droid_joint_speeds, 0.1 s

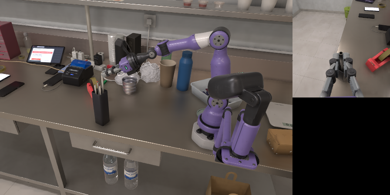R joints 8 5 112 -20 2 -10, 456 20 254, 87 21 -45, 24 -97 1, 7. Camera 118 734 641, 19 -82 -54, -97 -24 3

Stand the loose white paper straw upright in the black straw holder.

[-0.02, 0.24, 0.25, 0.02, -0.48, -0.10, 0.93]
